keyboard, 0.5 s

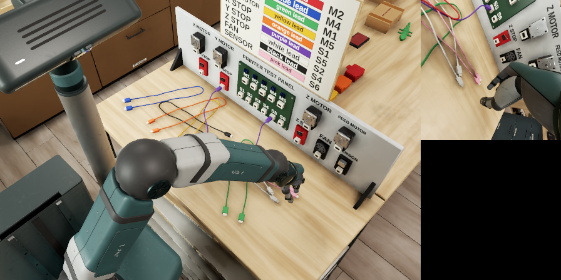R 227 932 541, 21 94 -26, 53 11 84, 13, tips 15 27 124, 15 66 125, 6 44 75. Base. Camera 1009, -1 78 62, 100 1 0

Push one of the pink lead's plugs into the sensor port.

> d13 f15 w29 i4 q1 l3
